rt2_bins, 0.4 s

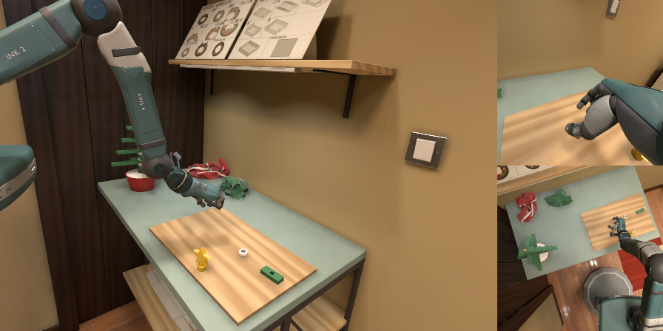R 603 112 125, 28 50 -82, 87 -48 0, 22, tips 16 21 124, 15 73 126, 6 43 74. Base. Camera 413 -659 520, 35 88 -30, 93 -35 8

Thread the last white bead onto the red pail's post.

0 158 58 94 125 130 99 196 128 128 128 128 128 128 128 128 128 128 128 128
